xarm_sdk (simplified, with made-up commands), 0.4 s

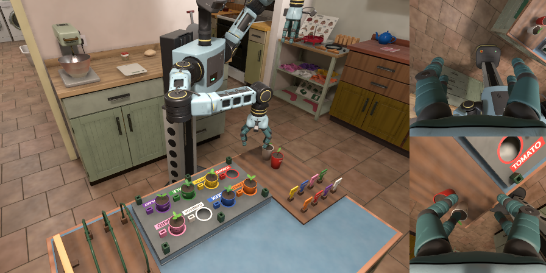R 429 -267 145, 3 1 -100, -97 -24 -3, 65, tips 19 -41 131, 19 41 131, -19 40 131, -19 -40 131. L 415 186 464, 0 0 -100, 0 -100 0, 112, tips 19 66 131, 19 -66 131, -19 -66 131, -19 66 131. Base. Camera 630 -1118 753, -38 73 -57, 89 46 1
right.set_servo_cartesian([429.3, -267.4, 145.4, -178.5, 0.1, -76.0])
right.set_gripper_position(494)
right.move_thumb(19.1, -40.5, 130.9)
right.move_index(18.6, 40.7, 131.2)
right.move_middle(-18.6, 40.5, 131.2)
right.move_ring(-18.6, -40.4, 131.2)
left.set_servo_cartesian([415.0, 186.1, 464.0, -180.0, 0.1, 0.0])
left.set_gripper_position(850)
left.move_thumb(18.6, 66.1, 131.0)
left.move_index(18.6, -66.1, 131.0)
left.move_middle(-18.6, -66.1, 131.0)
left.move_ring(-18.6, 66.1, 131.0)
base.move(0.0, 0.0, 0.0)

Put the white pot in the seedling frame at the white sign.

right.set_servo_cartesian([465.6, -193.0, 132.9, -179.8, -0.1, -56.9])
right.set_gripper_position(500)
right.move_thumb(19.0, -41.3, 130.8)
right.move_index(18.6, 41.1, 131.2)
right.move_middle(-18.6, 41.1, 131.2)
right.move_ring(-18.6, -40.8, 131.2)
left.set_servo_cartesian([415.0, 186.1, 464.1, -180.0, 0.0, 0.0])
